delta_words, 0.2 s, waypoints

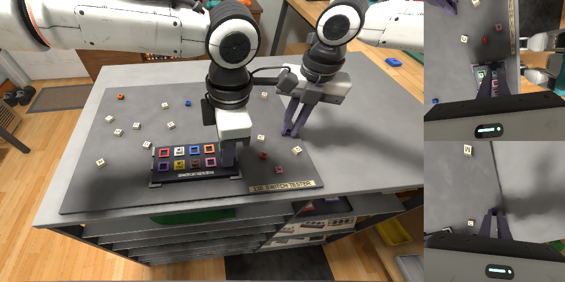R 204 379 336, 0 100 0, 96 0 -28, 15. L 33 363 238, 4 100 -2, 11 -3 -99, 14. Base. Head 0 52. Camera 411, 0 79 62, 100 0 0

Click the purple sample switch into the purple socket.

R right 0 close 3 L right 0 open 15 B500500500
